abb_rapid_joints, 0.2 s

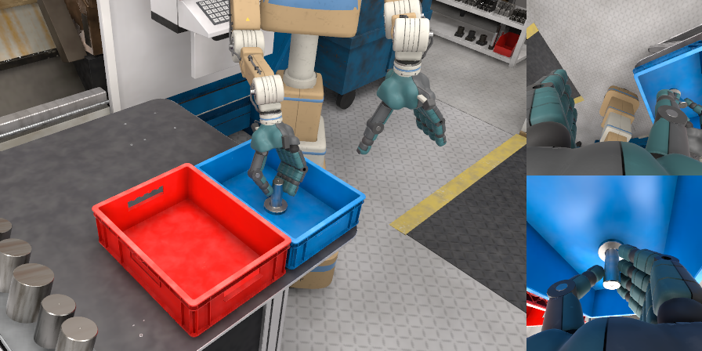R joints 39 -3 63 7 -80 -107, 672 -70 83, 30 18 -94, -50 87 1, 24, tips 0 -33 180, 43 18 184, 14 18 184, -14 18 184, -43 18 184. L joints 69 12 43 8 -110 119, 704 216 289, 1 12 -99, 36 -93 -11, 156, tips 0 97 180, 43 -93 183, 14 -93 183, -14 -93 183, -43 -93 183. Torso joints 663. Camera 1826 -126 990, -80 1 -61, -4 100 7
T_ROB_R: MoveAbsJ [39.1,-3.4,63.3,7.4,-80.4,-106.7], vmax, fine, tool0;
T_ROB_R: g_MoveTo 24.4;
T_ROB_R: Set_thumb [0.0,-32.6,179.7];
T_ROB_R: Set_index [42.7,17.6,183.7];
T_ROB_R: Set_middle [14.2,17.6,183.7];
T_ROB_R: Set_ring [-14.2,17.6,183.7];
T_ROB_R: Set_little [-42.7,17.6,183.7];
T_ROB_L: MoveAbsJ [68.9,11.5,43.0,8.3,-110.0,119.5], vmax, fine, tool0;
T_ROB_L: g_MoveTo 156.4;
T_ROB_L: Set_thumb [0.0,96.6,180.2];
T_ROB_L: Set_index [42.7,-93.4,183.4];
T_ROB_L: Set_middle [14.2,-93.4,183.4];
T_ROB_L: Set_ring [-14.2,-93.4,183.4];
T_ROB_L: Set_little [-42.7,-93.4,183.4];
Set_torso [662.5];

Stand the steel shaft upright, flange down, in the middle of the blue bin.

T_ROB_R: MoveAbsJ [39.0,-3.3,62.8,7.4,-80.3,-106.7], vmax, fine, tool0;
T_ROB_R: g_MoveTo 27.0;
T_ROB_R: Set_thumb [0.0,-34.0,179.7];
T_ROB_R: Set_index [42.7,19.6,183.7];
T_ROB_R: Set_middle [14.2,19.5,183.7];
T_ROB_R: Set_ring [-14.2,19.6,183.7];
T_ROB_R: Set_little [-42.7,19.5,183.7];
T_ROB_L: MoveAbsJ [68.8,11.5,43.3,8.3,-110.2,119.5], vmax, fine, tool0;
